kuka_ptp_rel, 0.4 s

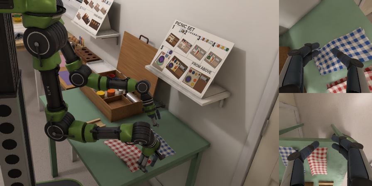R joints 26 -1 104 32 -78 128, 484 -351 122, 0 1 -100, -90 -45 -1, 32, tips 0 -25 145, 12 24 147, -12 24 146. L joints -25 20 76 20 -71 86, 634 -25 124, 49 17 -85, -23 -92 -32, 32, tips 0 25 145, 12 -24 147, -12 -24 147. Torso joints 698. Base. Camera 122 -1214 1027, 27 83 -49, 96 -26 9

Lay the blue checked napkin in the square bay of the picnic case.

R: PTP_REL {A1 0.01, A2 -0.03, A3 0.05, A4 0.01, A5 -0.01, A6 0.00}
R: GRIP(32.9)
L: PTP_REL {A1 1.37, A2 3.24, A3 -7.27, A4 7.25, A5 3.75, A6 16.77}
L: GRIP(32.2)
